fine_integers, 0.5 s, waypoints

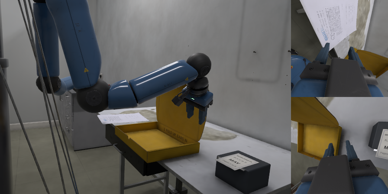R 536 -243 900, 38 38 -84, 32 -91 -26, 40. L 393 437 816, 71 -24 -66, 55 -39 74, 62. Base. Camera -4 -827 1087, 48 86 -15, 88 -48 4
53613,-24319,89986,-27062,-3633,-6386,4000,39278,43718,81643,20775,12023,7186,6190,0,0,0

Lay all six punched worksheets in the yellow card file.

53561,-24313,89985,-27066,-3630,-6382,4000,37278,48049,78003,16328,14483,8707,6141,-7,-5,0
